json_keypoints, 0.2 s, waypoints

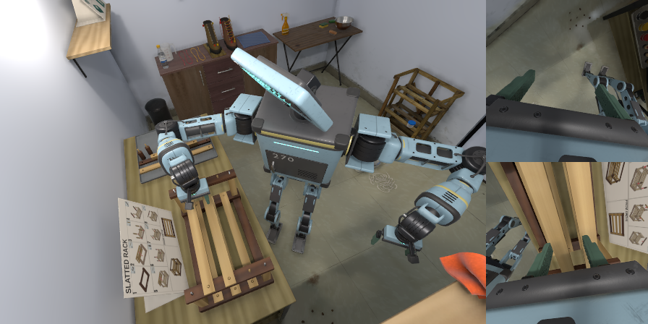R 415 -303 303, 1 0 -100, 65 -76 1, 55. L 261 435 135, 0 -1 -100, 0 -100 1, 110. Base. Camera 728 93 1084, -56 -31 -77, -38 92 -9
{"right": {"points": [414.1, -302.9, 422.6, 390.7, -274.6, 302.5, 439.3, -331.4, 302.8]}, "left": {"points": [260.9, 435.6, 255.2, 260.9, 369.9, 135.6, 261.0, 499.9, 134.9]}, "base": [0.0, 0.0, 0.000]}

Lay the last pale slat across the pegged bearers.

{"right": {"points": [384.9, -362.1, 416.6, 362.3, -333.2, 296.5, 409.3, -391.3, 296.8]}, "left": {"points": [260.8, 435.3, 255.4, 260.7, 369.7, 135.8, 260.8, 499.7, 135.1]}, "base": [-0.1, -0.1, 0.000]}
